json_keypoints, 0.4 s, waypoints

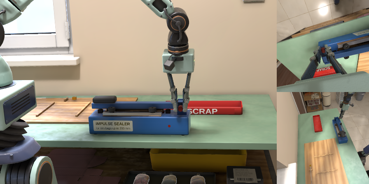R 329 -496 110, 18 1 -98, 1 100 1, 16. Base. Camera -1110 -613 504, 96 17 -23, 16 -99 -5
{"arm": {"points": [307.4, -496.5, 227.8, 328.4, -513.9, 109.5, 328.9, -477.8, 109.8]}, "base": [0.0, 0.0, 0.000]}

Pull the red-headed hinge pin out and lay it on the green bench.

{"arm": {"points": [259.3, -514.5, 217.7, 280.8, -523.8, 99.6, 281.1, -503.8, 99.8]}, "base": [-0.1, 0.0, 0.000]}
